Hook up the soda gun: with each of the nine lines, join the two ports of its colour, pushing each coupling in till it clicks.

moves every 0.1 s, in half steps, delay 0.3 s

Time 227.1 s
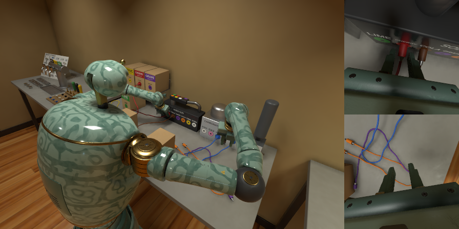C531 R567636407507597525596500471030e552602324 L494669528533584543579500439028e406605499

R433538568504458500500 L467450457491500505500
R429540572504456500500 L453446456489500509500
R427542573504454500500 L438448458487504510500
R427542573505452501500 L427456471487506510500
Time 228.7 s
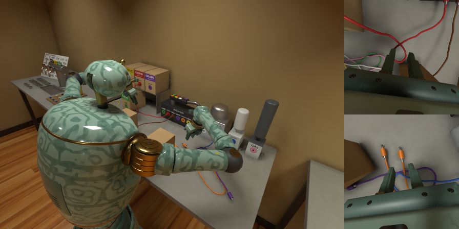C531 R528659447481594529583500556030e555617361 L434640521525595519563499422028e350594495

L459490506498506504500
L476494503
hold
hold
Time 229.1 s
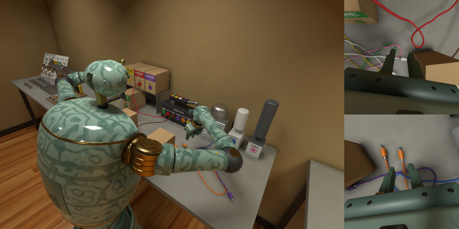C531 R528659447481594529583500555030e555618361 L417636524523596514555499417028e339596489

R500502500
R498508501504500502500
R497518502509500507500
R495534503515502510500
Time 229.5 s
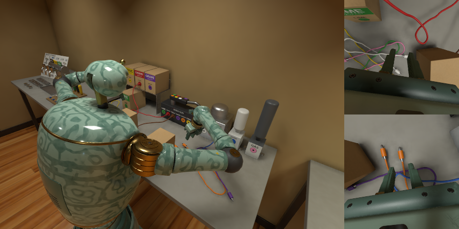C531 R528659447481594529583500555030e555617361 L414636524522597513554500416028e338596488

R492548507518502510500
R489554513515502510500
R488556519511502507500
R486550520
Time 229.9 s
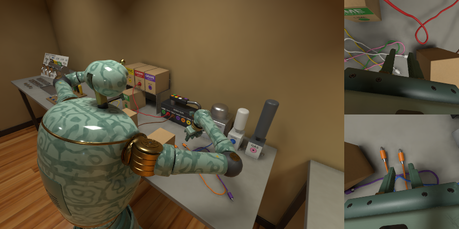C531 R527664448477591535584500555030e554622358 L414636524522597513554500416028e338596488

R487540517
R489532513
R492524510
R494516506
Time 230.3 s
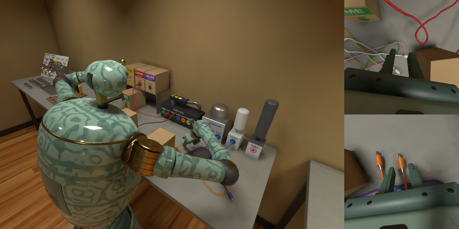C531 R525676452473587542584500554030e552630357 L414636524522597513554500416028e338596488

R496508505
R499504503
R500500500
R500500500500500500469
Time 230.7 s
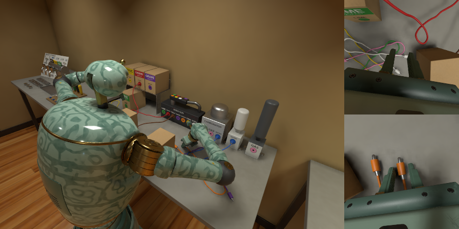C531 R523682454473587542584500554030e551633359 L414636524522597513554500416028e338596488

hold
hold
hold
hold
